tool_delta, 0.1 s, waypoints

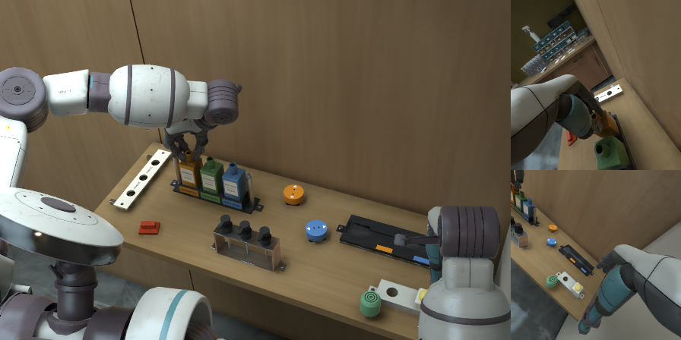R 274 1019 806, 0 100 1, 20 -1 98, 119, tips 21 -14 152, 30 130 154, 6 130 155. L -254 1166 1316, -3 100 5, 94 4 -34, 10, tips 21 -42 153, 33 -72 155, 9 -73 154. Camera 1301, -5 68 73, 100 7 0

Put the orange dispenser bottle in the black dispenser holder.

R501500500501500500500t500500500i500500500 L500500499500500500490t499500500i500501500m500501500
